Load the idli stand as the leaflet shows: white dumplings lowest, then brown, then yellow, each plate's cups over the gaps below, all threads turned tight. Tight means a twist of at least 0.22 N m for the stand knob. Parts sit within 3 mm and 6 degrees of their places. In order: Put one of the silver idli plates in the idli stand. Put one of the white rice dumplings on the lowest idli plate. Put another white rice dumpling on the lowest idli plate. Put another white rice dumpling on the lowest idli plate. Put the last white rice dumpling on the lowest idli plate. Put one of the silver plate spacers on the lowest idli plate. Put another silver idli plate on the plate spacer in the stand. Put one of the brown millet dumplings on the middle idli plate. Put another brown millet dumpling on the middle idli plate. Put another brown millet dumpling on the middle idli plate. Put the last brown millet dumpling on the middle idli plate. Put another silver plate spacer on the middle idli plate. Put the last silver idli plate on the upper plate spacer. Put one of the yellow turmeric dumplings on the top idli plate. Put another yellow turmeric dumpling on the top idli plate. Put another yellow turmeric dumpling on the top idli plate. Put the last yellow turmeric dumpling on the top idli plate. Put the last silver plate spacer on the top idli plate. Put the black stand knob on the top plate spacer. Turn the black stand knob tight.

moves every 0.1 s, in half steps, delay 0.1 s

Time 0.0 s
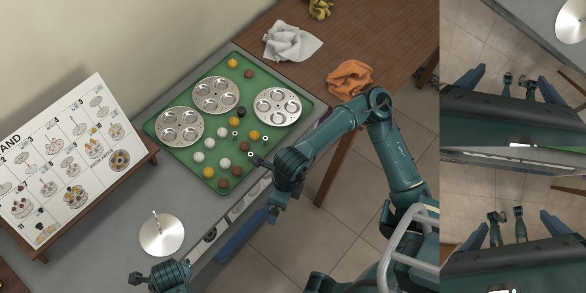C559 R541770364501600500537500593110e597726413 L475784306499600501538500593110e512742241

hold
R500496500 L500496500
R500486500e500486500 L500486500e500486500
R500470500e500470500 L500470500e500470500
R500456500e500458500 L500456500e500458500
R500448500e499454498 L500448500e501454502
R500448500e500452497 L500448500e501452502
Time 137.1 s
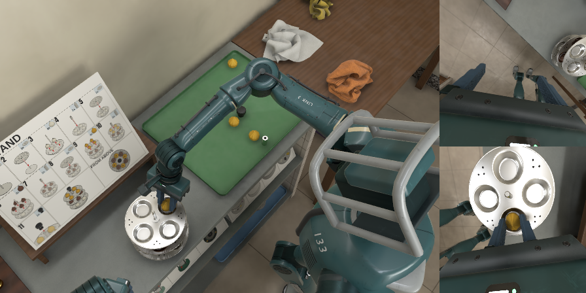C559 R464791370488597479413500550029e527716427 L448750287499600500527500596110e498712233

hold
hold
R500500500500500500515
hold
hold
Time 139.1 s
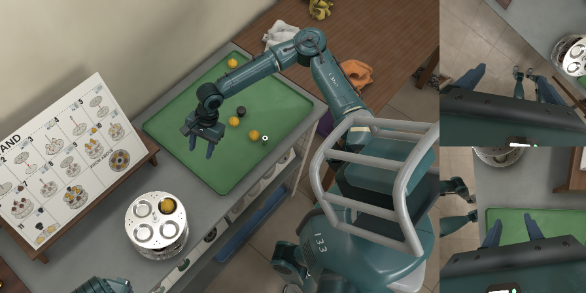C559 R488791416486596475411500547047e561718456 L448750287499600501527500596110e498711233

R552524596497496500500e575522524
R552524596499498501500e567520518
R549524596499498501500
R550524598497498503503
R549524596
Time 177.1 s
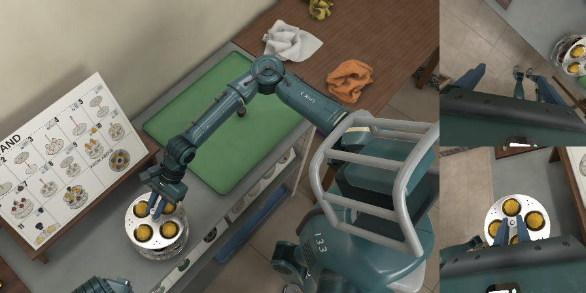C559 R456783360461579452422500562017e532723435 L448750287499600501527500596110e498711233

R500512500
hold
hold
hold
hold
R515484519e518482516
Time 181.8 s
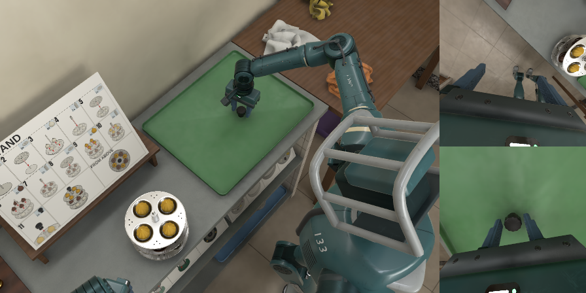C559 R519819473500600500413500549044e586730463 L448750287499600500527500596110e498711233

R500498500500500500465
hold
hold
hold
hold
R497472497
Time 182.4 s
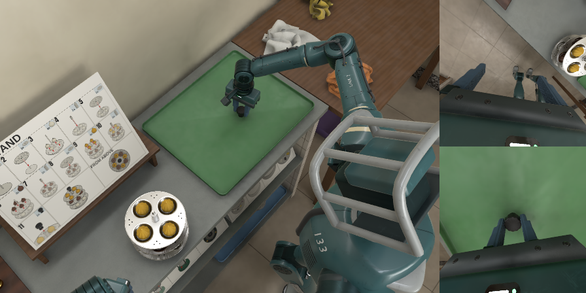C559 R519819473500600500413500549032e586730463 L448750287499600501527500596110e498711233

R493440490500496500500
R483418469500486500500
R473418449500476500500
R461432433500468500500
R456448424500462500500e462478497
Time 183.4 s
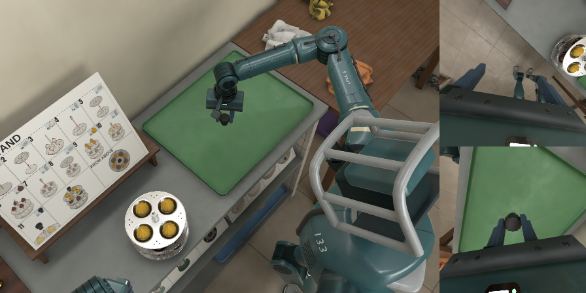C559 R504793445500600500400500505032e577722462 L448750287499600500527500596110e498711233

R455470420500462500500e439476480
R455468420500462500500e435476475
R453468421500462500500e438478473
R455468420500462500500e437478468
R453468421500462500500
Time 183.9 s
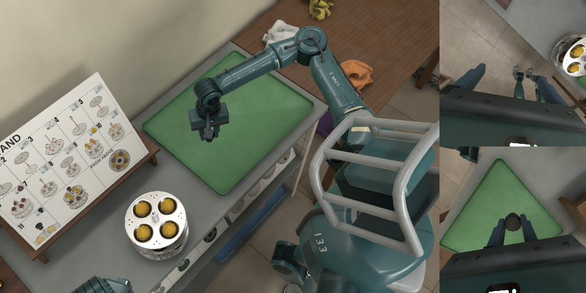C559 R492785424501600500404501470032e561717456 L448750287499600500527500596110e498711233

R452466420499460501500
R455470420499462501500
R455468420500462500500
R455468420500462500500e439482447
R455468420500462500500e445480445
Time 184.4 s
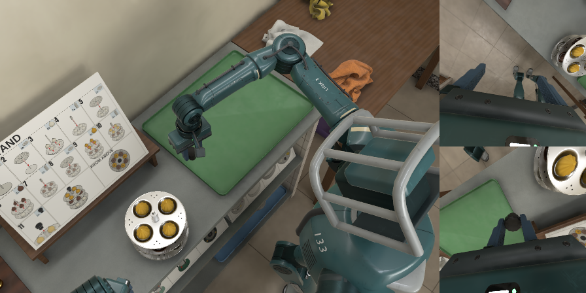C559 R480776403501600500420501439032e544713445 L448750287499600500527500596110e498711233

R453468421500462503500
R453468421501460501500
R456470421500462500500
R453470418500462500500e452490425
R452470417500462500500
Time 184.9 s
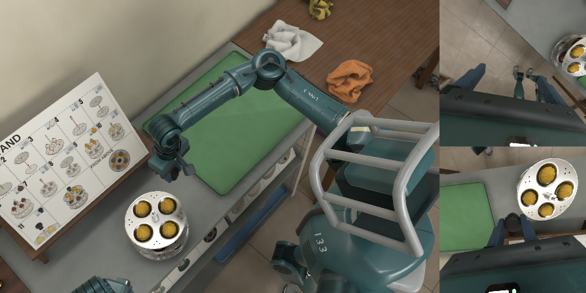C559 R469768382501600500446500416032e530710429 L448750287499600500527500596110e498711233

R451472415500464503500
R453480415499470501500
R462504434500482500500
R474524456
R487522479
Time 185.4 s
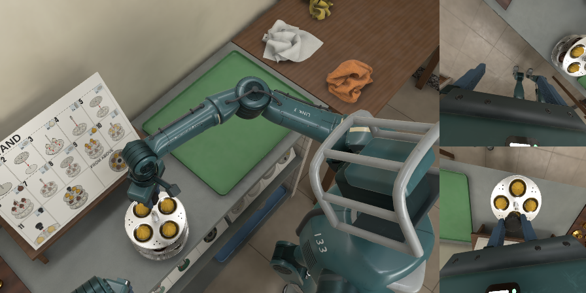C559 R458765362501600500469500405032e519711407 L448750286499600501527500596110e498711233

R496510496
hold
hold
R500510500e501498501
R501522501e501502504
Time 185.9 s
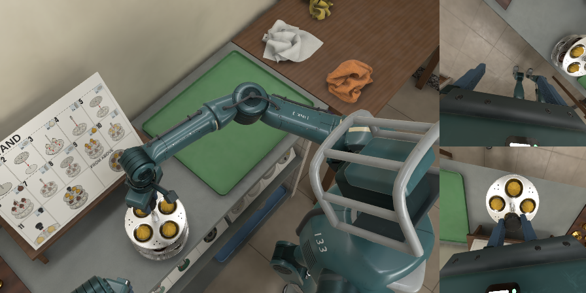C559 R457767361501600500468500405032e518713404 L448750287499600501527500596110e498711233

R501528501
R501528501
R501522501
R501518501
R500514500
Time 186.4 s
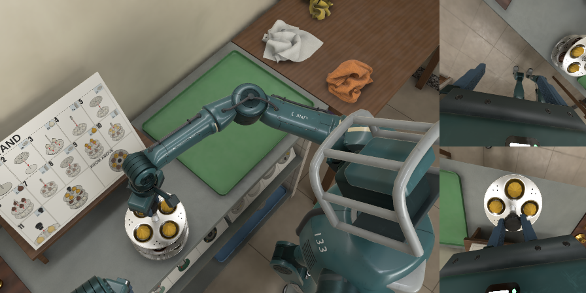C559 R457774361501600500468500405032e518715405 L448750287499600501527500596110e498711233

R500512500
hold
hold
hold
R500506500500500500506
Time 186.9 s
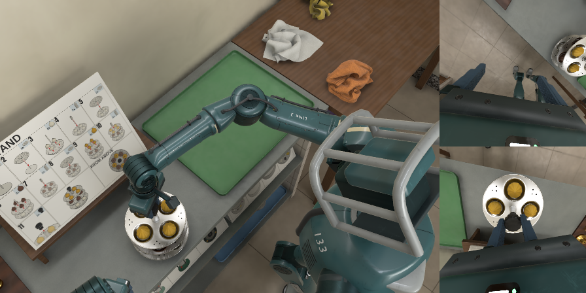C559 R457776361500600500468500405032e518716406 L448750286499600501527500596110e498711233

R500512500500506500500
R500512500500546500500
R501506501500588500500e501490499
R501502501500612500500
R501502501499618499500
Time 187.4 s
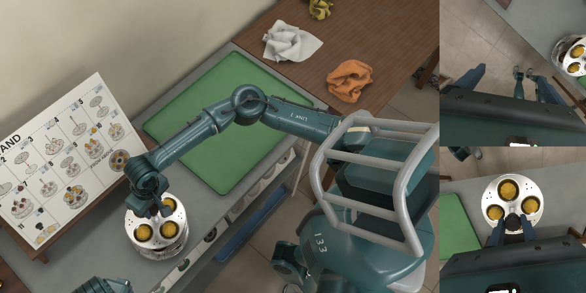C559 R457777361500600500433500425032e518716406 L448750286499600501527500596110e498711233

R501502501499618499500e500492497
R501502501499618499500
R501502501499618499500e502486496
R501502501499618499500
R503502503499620499500
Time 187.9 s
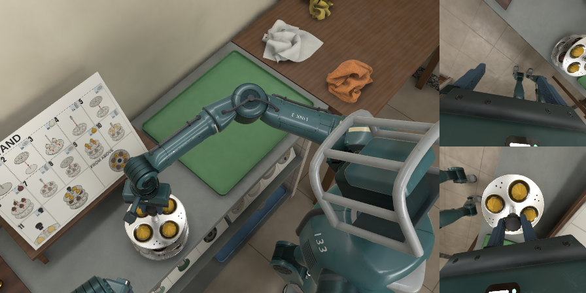C559 R457777361500600499402500520032e518713405 L448750287499600501527500596110e498711233

R504502502499618499500e502488496
R504502502499616499500
R503504500497618497500e502484490
R503504500497620497500
R503502500497616497500
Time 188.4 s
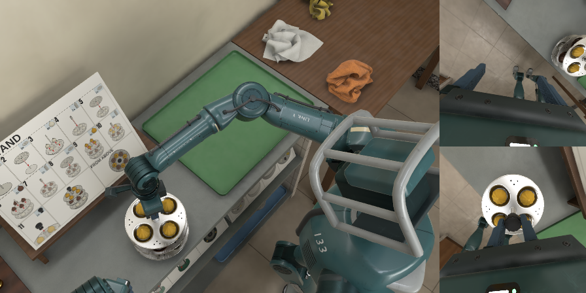C559 R457777361499600500468500595033e519710403 L448750286499600501527500596110e498711233

R503502500497616497500e503486492
R503502500497618497500
R503502500499620499500
R503502500497618500500e502484490
R503502500497618500500
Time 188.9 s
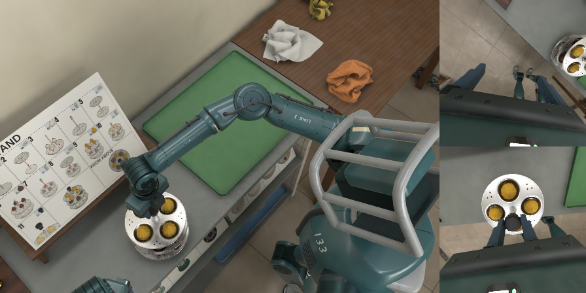C559 R457777361500600501566500575032e519707401 L448750287499600501527500596110e498711233

R501502499497616500500
R501502499499616499500
R501502499499618499500
R501502499499618499500
R501502499499610499510
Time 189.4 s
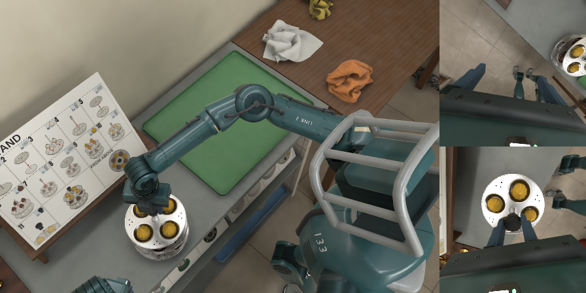C559 R457777361500600500598500481032e520704398 L448750287499600501527500596110e498711233

R501502499500570500508
R501502499500528500500
hold
hold
hold
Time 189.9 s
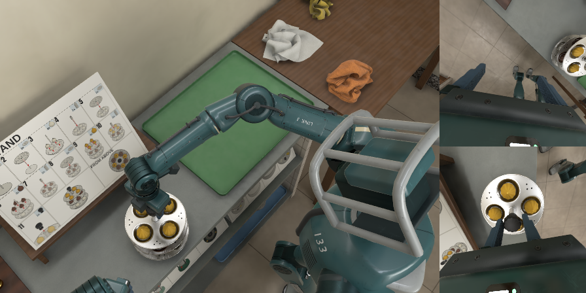C559 R457778361500600501582500442040e520702397 L448750287499600501527500596110e498711233

R500500500500492500500
R500500500500456500500
R499500501500418500500e498508510
R499500501500396500500
R500498500501390501500
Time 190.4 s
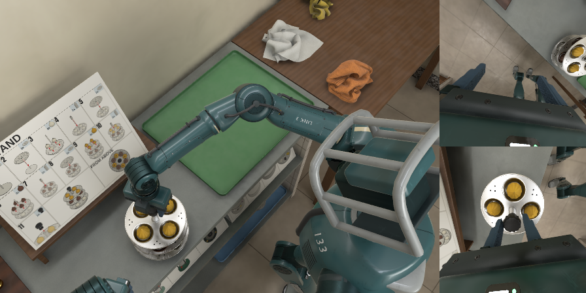C559 R457778361500600500595500469040e519704399 L448750287499600501527500596110e498711233

R500500500501390501500e499512511
R499500501501392501500
R500500500501392499500
R500500500501392499500e497516508
R500500500501390501500
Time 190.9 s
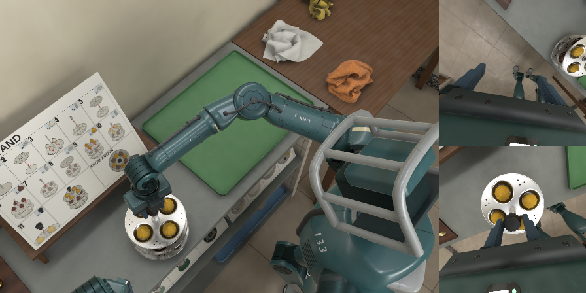C559 R457778361500600500579500561040e519707402 L448750286499600501527500596110e498711233

R500500500501390501500e500510508
R501500501500390500500
R500498500500390500500e498508504
R500500500503390500500
R501500499503390500500
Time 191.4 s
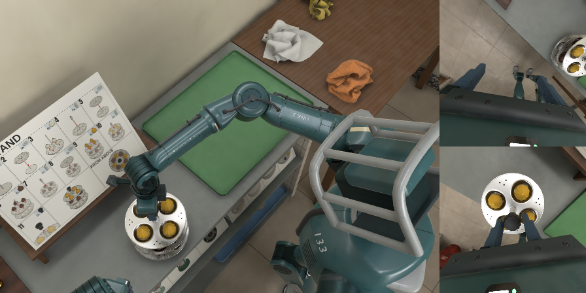C559 R457778361500600499484501599040e518710404 L448750287499600500527500596110e498711233

R500502500501392501500
R499500501500392500500e500512506
R500500500500392500500
R500498500501390501500e499504501
R500500500501390501500
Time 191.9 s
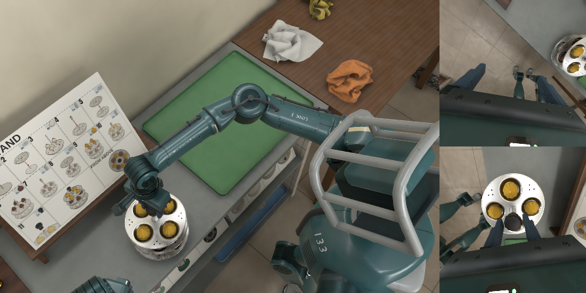C559 R457777361500600499409500542040e518714405 L448750287499600501527500596110e498711233

R500500500501392501500
R500502500501390501500e497512503
R500500500501390501500
R500500500503392500500e499506499
R501500501503392500500
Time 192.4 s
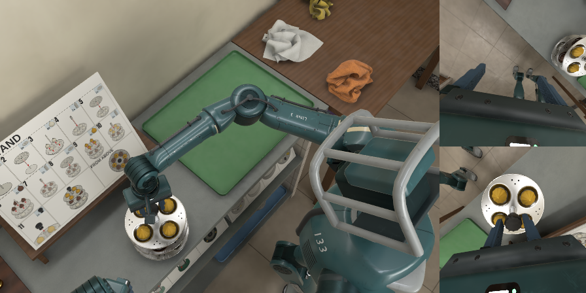C559 R457777361500600499415500448040e518716406 L448750287499600501527500596110e498711233

R500500500500390500500e500502500
R500500500500390500500
R500500500501392501500
R500500500501398501500
R500500500500434500500
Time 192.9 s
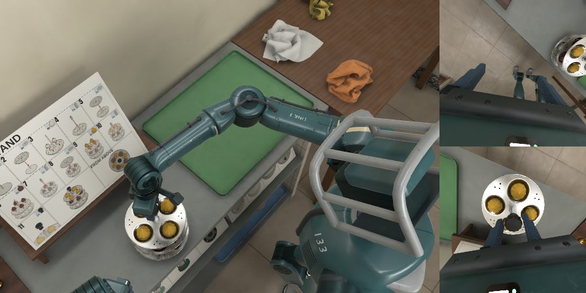C559 R457777361500600500495500400040e517718406 L448750286499600501527500596110e498711233

R500500500500474500500
hold
R500500500500500500496
hold
R500500500500500500496
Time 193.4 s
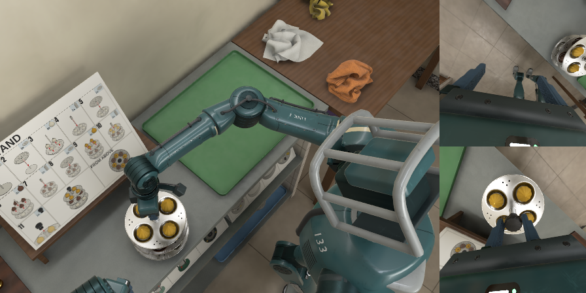C559 R457777361500600500515500401036e517719406 L448750287499600501527500596110e498711233

hold
R499500501500500500496
hold
R500500500500500500496
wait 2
R499500501500546500500e500490497
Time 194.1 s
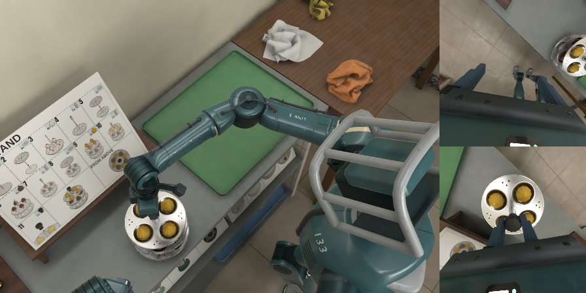C559 R457777361500600500515500401033e517719406 L448750287499600501527500596110e498711233

R499502501500590500500
R499502501500612500500
R499502501499612499500e501494499
R500502503499614499500
R500502503500612500500e503488500
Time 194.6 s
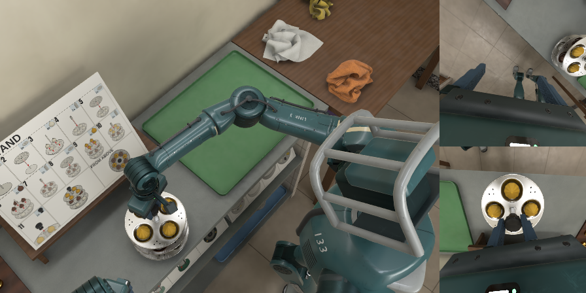C559 R457778361501600500448500415033e517718406 L448750286499600501527500596110e498711233

R500502503500612500500
R500502503500612500500
R501502501499614499500e504488499
R501502501497614500500
R503502500499614499500
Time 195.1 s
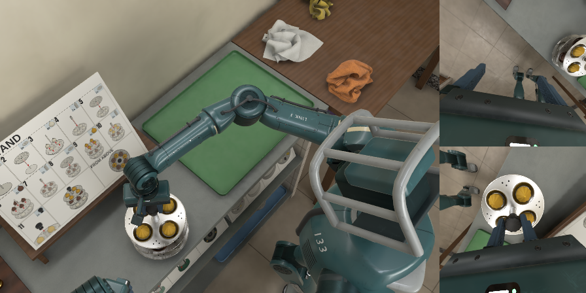C559 R457778361500600500400500498033e518715405 L448750286499600500527500596110e498711233

R504502502499614499500e501490499
R504502502499612499500
R504502502499612499500e500490497
R504504499497612497500
R504504499497614497500e500486492
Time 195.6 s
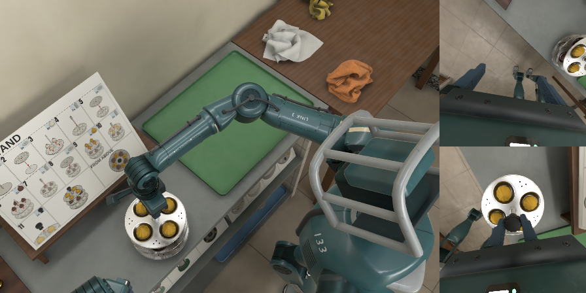C559 R456778361499600500444499583033e518712405 L448750287499600501527500596110e498711233

R504504499497614497500
R504502499497614497500
R504502499497612497500e502488493
R504502499496612498500
R506502497497612500500
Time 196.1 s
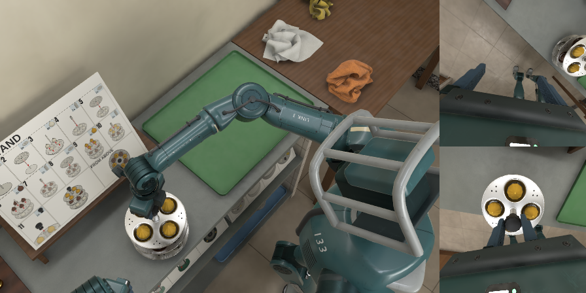C559 R456778361499600501531500595033e518709403 L448750287499600500527500596110e498711233

R504502496497612500500e502484490
R503502497499614499500
R503502497497612500500
R504502496497614500500e503484489
R502502496497606500510
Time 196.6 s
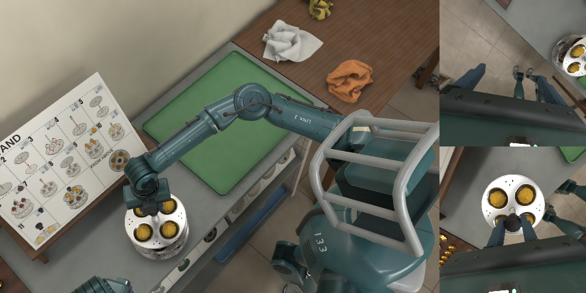C559 R457778362499600501599500515033e519706401 L448750287499600500527500596110e498711233

R502502496499566499507
R500502497499526499500
hold
R500500500500494500500
R501500499501456501500
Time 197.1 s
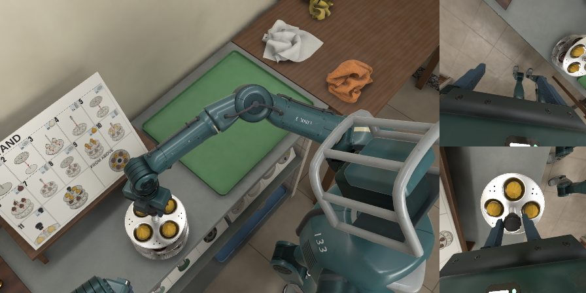C559 R457778361500600500594500465040e519704399 L448750287499600501527500596110e498711233

R503500500501414501500e498506510
R501500501500392500500
R499500501500388500500e498512510
R499500501501386501500
R500500500501388501500
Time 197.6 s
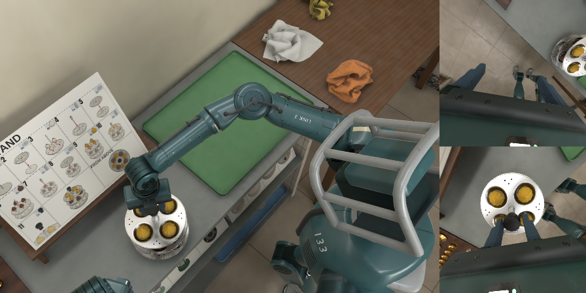C559 R457778361500600500594500534040e519706401 L448750287499600500527500596110e498711233

R500500500503388500500e498514507
R500500500501388499500
R500500500503388500500
R500500500500388500500e500508506
R500500500500386500500
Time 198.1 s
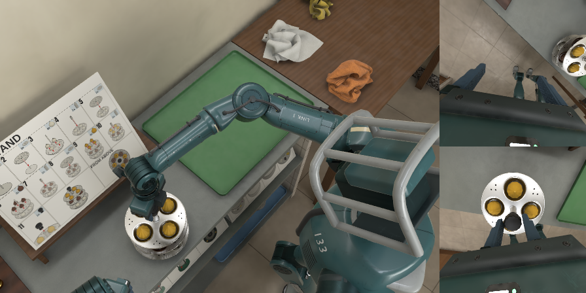C559 R457778361500600500522500597040e518710403 L448750286499600501527500596110e498711233

R500500500501388501500
R500500500501388501500
R500500500501388501500e498510504
R500500500503388500500
R500500500503388500500e500504500
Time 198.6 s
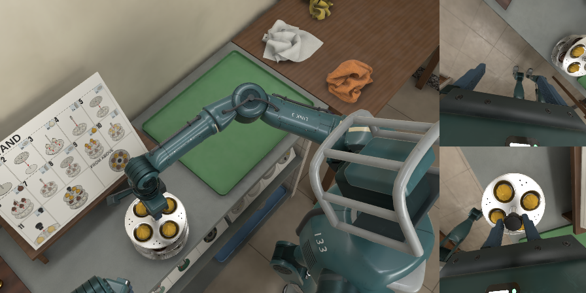C559 R457778361500600499429500571040e518713405 L448750287499600501527500596110e498711233

R500500500500388500500
R500500500500388500500
R500500500501388501500e497512503
R500500500501390501500
R500500500501390501500e499506501
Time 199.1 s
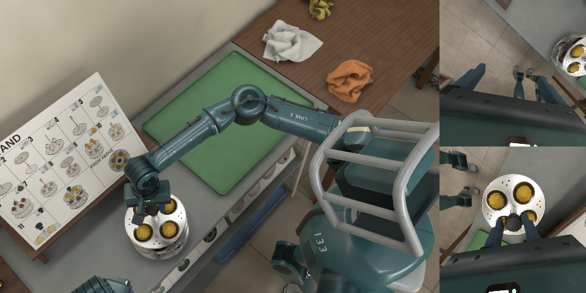C559 R457778361500600500402500478040e518716406 L448750287499600500527500596110e498711233

R500500500501388499500
R500500500501388501500
R500500500501386501500e500506503
R500500503501388501500
R500500500500396500500
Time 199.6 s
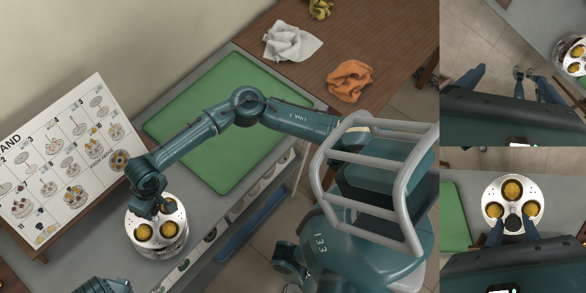C559 R457778361500600500466500406040e517718406 L448750287499600501527500596110e498711233

R500500500500432500500e499500499
R500500500
hold
R501500499500500500496
hold
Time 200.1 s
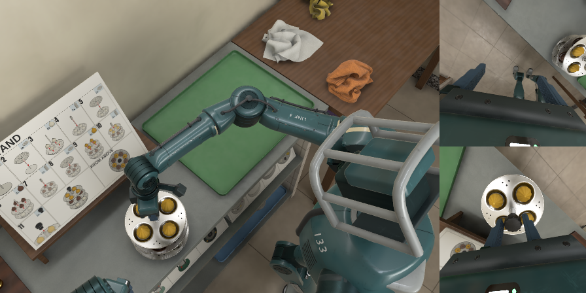C559 R457778361500600500515500401040e517718406 L448750286499600501527500596110e498711233

hold
hold
hold
R500500500500500500496
hold
R500500500500500500496
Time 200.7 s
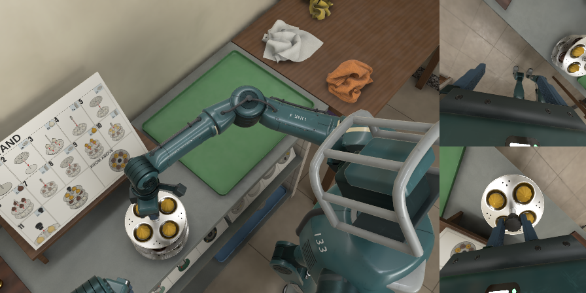C559 R457778361500600500515500401033e517718406 L448750287499600500527500596110e498711233

hold
R500500500500500500496
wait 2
R500502500500544500500
R500502500499590499500
R500504500499612499500e500492497
R500504500499614499500
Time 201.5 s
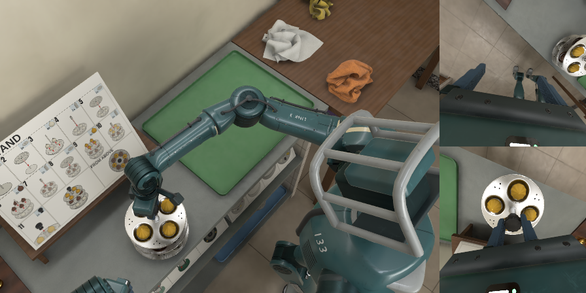C559 R457778361500600500475500403033e517719406 L448750286499600501527500596110e498711233

R500504500500614500500
R499504501499614499500
R500504503499614499500e501492499
R500504503499616499500
R501504501500614500500
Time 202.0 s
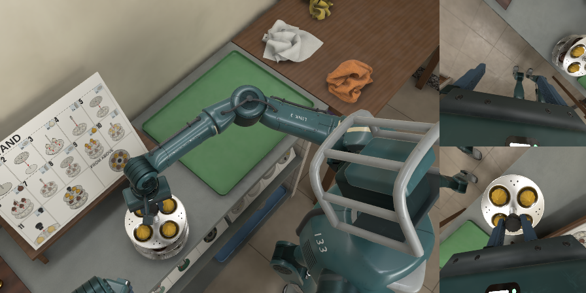C559 R457778361500600499405500470033e517717405 L448750286499600501527500596110e498711233

R501504501500614500500e501490499
R503504503499614499500
R503504503499614499500e502484496
R503504503499614499500
R504504502500614497500
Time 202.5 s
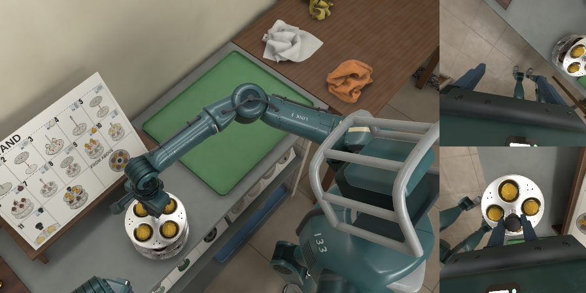C559 R457778361499600500424499565033e518714405 L448750286499600501527500596110e498711233

R504504502497614497500e500490494
R504504502497612497500
R506504500497614497500
R504504499497614497500e502488493
R504504499497614497500
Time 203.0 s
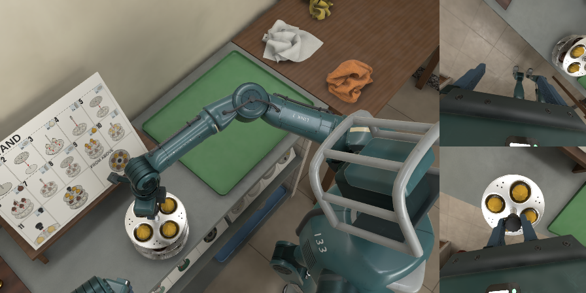C559 R457778361499600500515500599033e518711404 L448750287499600501527500596110e498712233

R504504499499614499500
R504504499497614500500e502484493
R503504497497614500500
R504504496497612500500
R503504497499612499500e502490490
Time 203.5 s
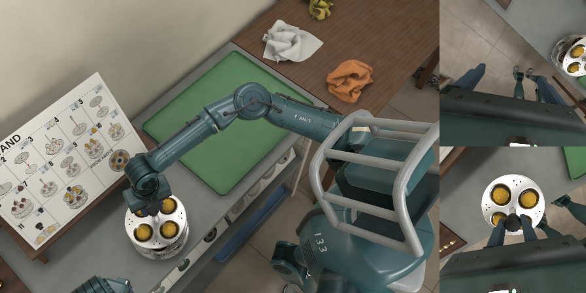C559 R457778362499600501592500539033e519707401 L448750287499600500527500596110e498711233

R502504496499612499500
R502504496497606500510e502484487
R502502496497568500508
R502502496499528499500
hold
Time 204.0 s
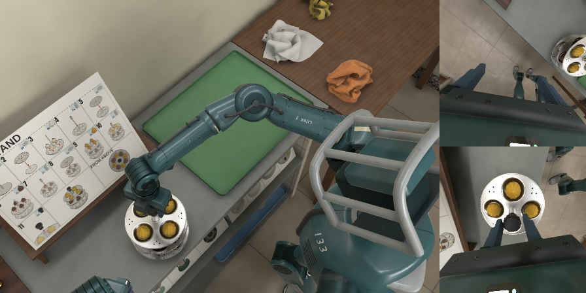C559 R457778361500600500592500461041e519704399 L448750286499600501527500596110e498711233

R500500500500492500500
R500500500500454500500
R500500500500412500500
R500500503501390501500e499510511
R500500503501386501500
